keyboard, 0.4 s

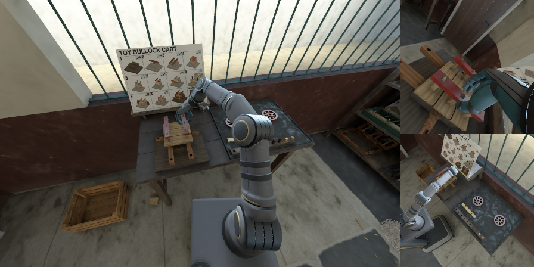R -82 497 505, -2 100 0, -98 -2 -18, 30, tips 12 18 104, 17 60 105, 4 61 106. Base. Camera 1448, 0 76 65, 100 0 0

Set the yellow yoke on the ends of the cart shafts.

> d56 r40 w5 e13 z19 thumb 0 -2 0 index 0 3 0 middle 0 3 0
